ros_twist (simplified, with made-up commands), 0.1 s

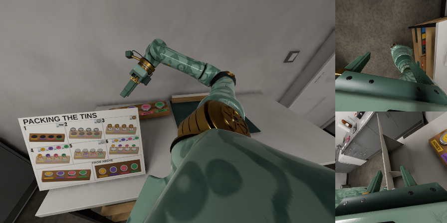R 384 -400 304, 44 62 -65, 42 -78 -46, 50. L 359 309 329, 0 0 -100, 0 -100 0, 110. Base. Head -70 39. Camera 84 -81 536, 27 -73 -63, -94 -34 0

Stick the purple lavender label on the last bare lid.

right_twist: {linear: {x: 0.035, y: 0.080, z: -0.072}, angular: {x: 0.07, y: -0.09, z: -0.09}}
right_gripper: {position: 0.050}
left_twist: {linear: {x: 0.000, y: 0.000, z: 0.000}, angular: {x: 0.00, y: 0.00, z: 0.00}}
left_gripper: {position: 0.110}
cmd_vel: {linear: {x: 0.000, y: 0.000}, angular: {z: 0.00}}
head: {pan: 0.00, tilt: 0.00}
